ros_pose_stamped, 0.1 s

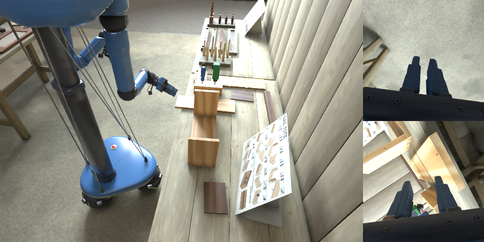R 395 -261 75, 29 -87 -40, 16 46 -87, 40. L 328 242 121, 12 2 -99, 0 100 2, 16. Base. Camera -513 -1069 993, 55 46 -69, 63 -77 -1
right_pose: {position: {x: 0.3954, y: -0.2615, z: 0.0750}, orientation: {x: -0.008, y: 0.836, z: -0.521, w: 0.168}}
right_gripper: {position: 0.0399}
left_pose: {position: {x: 0.3282, y: 0.2416, z: 0.1211}, orientation: {x: 0.000, y: 0.998, z: 0.008, w: 0.061}}
left_gripper: {position: 0.0161}
base: {forward: 0.0000, left: 0.0000, turn_left: 0.000}

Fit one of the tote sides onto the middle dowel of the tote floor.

right_pose: {position: {x: 0.3928, y: -0.2508, z: 0.0485}, orientation: {x: -0.071, y: 0.773, z: -0.605, w: 0.177}}
left_pose: {position: {x: 0.3279, y: 0.2417, z: 0.1209}, orientation: {x: 0.000, y: 0.998, z: 0.008, w: 0.062}}
